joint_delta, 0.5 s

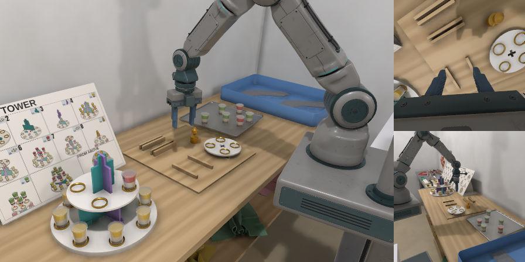R joints -21 36 -23 107 20 40 20, 555 27 151, 1 0 -100, -55 -84 0, 54. Torso joints 579. Camera 30 962 630, 41 -81 -43, -88 -47 6

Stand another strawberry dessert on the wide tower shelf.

R654513499523521471336500
